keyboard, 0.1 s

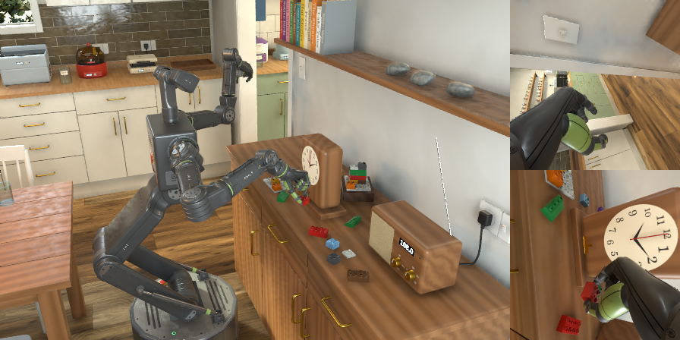R 161 790 1485, 45 85 -29, 53 1 85, 15, tips 16 25 124, 16 67 125, 7 45 63, -10 42 56, -22 41 51. L -76 583 2432, -26 79 56, -91 -1 -42, 26, tips 15 -18 124, 15 -75 126, 7 -43 74, -10 -40 66, -22 -39 59. Base. Camera 888, -1 41 91, 100 2 0

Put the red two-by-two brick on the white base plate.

R> a12 r6 w24 k1 e3 j1 x15 L> x1
